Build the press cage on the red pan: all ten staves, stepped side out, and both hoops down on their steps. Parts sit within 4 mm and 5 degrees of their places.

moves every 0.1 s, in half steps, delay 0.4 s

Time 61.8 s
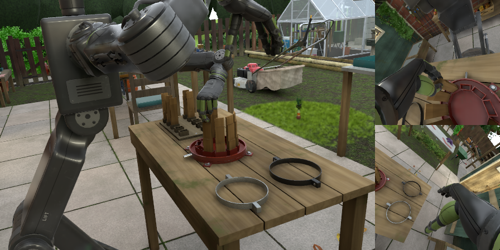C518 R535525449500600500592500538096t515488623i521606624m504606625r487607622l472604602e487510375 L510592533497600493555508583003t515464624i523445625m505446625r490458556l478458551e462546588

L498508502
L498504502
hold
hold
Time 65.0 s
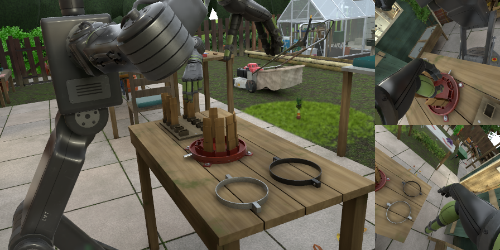C518 R535525449500600500592500538096t515488623i521606624m504606625r487607622l472604602e487510375 L494581571500600493515507599017t515469624i523437625m507437625r490460566l478461559e430541614

L458498599500468500500
L458498597502468502500
L459504593502468502500
L463518583500472500500
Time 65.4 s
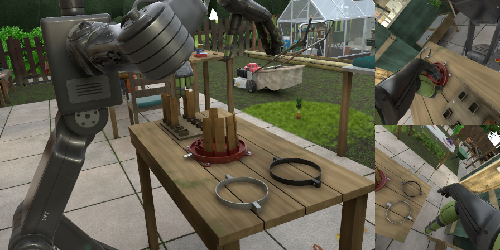C518 R535525449500600500592500538096t515488623i521606624m504606625r487607622l472604602e487510375 L486581591501600494492506600017t515469624i523437625m507437625r490460566l478461559e416537619

L471536566500478500500
L485552536500486500500
L496558508
L500548498
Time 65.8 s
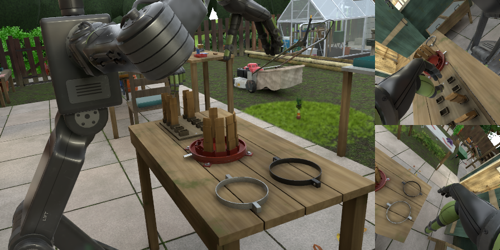C518 R535525449500600500592500538096t515488623i521606624m504606625r487607622l472604602e487510375 L476583614502600495466505594017t515469624i523437625m507437625r490460566l478461559e400532621

L500530496502502500500
L498514498
L498502498
hold
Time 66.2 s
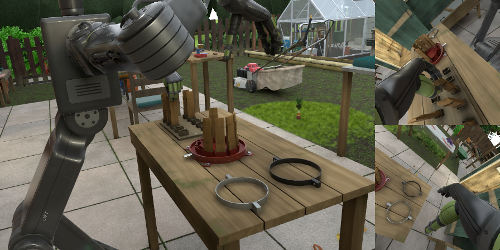C518 R535525449500600500592500538096t515488623i521606624m504606625r487607622l472604602e488510375 L475595619502600495460505592017t515469624i523437625m507437625r490460566l478461559e399535620

hold
hold
hold
L500498498
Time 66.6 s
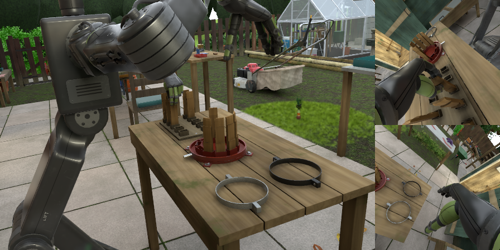C518 R535525449500600500592500538096t515488623i521606624m504606625r487607622l472604602e487510375 L475597619502600496461505592017t515469624i523437625m507437625r490460566l478461559e399535620

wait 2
L500496498
hold
L500496500
Lt500495500i500504500m500505500
L498496500
Lt500495500i500505500m500505500
Lt500495500i500505500m500505500
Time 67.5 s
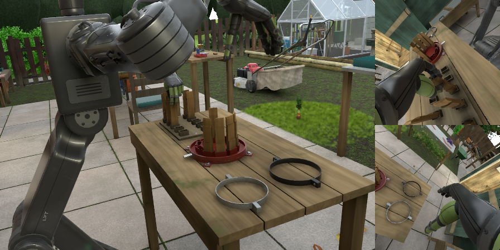C518 R535525449500600500592500538096t515488623i521606624m504606625r487607622l472604602e488510375 L475597618502600496461505592017t515469624i523437625m507437625r490460566l478461559e400536620

Lt500496500i500505500m500505500
Lt500499500i500502500m500501500
Lt501494498i499502499m499502498
Lt501489496i499503498m499504497r500500497l501499498
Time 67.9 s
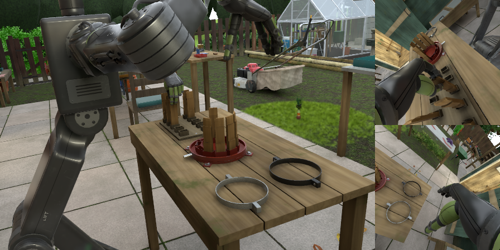C518 R535525449500600500592500538096t515488623i521606624m504606625r487607622l472604602e488510375 L475597619502600496461505592007t515464624i524442625m507442625r490460566l478461559e400535620

L500496498t501486495i499505498m499506497l501499497
L500484498i499506498r500500497
L498470498i499507498r500500497l501500498
L498454498m500507497r500500497l500500498
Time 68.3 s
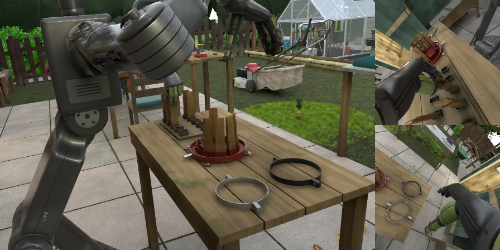C518 R535525449500600500592500538096t515488623i521606624m504606625r487607622l472604602e488510375 L475596619502600496461505592005t515464625i524444626m506444626r490460566l478461559e400535620

L502444490500498500500r500500497l500500498
L517456464500494500500e502484504
L533478435500488502500r500499497l500499498
L545492419500484500500
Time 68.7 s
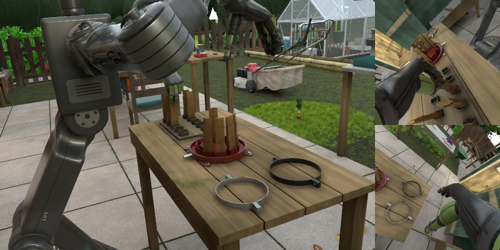C518 R535525449500600500592500538096t515488623i521606624m504606625r487607622l472604602e488510375 L475592619502600496461505592003t515462624i524444625m506444625r490460561l479461556e399534621

L549500411500484500500
L549502409500484500500r499499498l500499498
L549500409500482498500
L549498409500482498500
